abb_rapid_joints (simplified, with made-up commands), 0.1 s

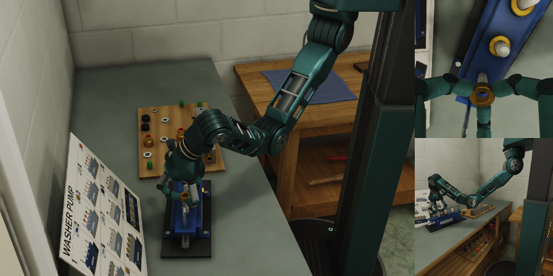R joints -51 45 85 -32 -101 -142, 460 375 120, 0 -1 -100, -100 2 0, 23, tips 0 -22 136, 17 10 135, -16 9 136. Torso joints 592. Base. Camera 333 1253 934, 6 -82 -57, -100 -7 -2
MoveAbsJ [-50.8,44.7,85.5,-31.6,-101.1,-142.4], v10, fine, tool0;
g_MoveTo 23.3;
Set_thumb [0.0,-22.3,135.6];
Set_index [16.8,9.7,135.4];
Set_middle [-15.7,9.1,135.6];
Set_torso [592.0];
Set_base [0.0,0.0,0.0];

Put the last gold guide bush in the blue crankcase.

MoveAbsJ [-50.8,43.4,84.9,-31.4,-99.4,-141.4], v80, fine, tool0;
g_MoveTo 8.1;
Set_thumb [0.0,-11.9,129.1];
Set_index [6.8,-1.3,126.7];
Set_middle [-6.7,1.0,128.6];
Set_base [-0.1,0.0,0.0];
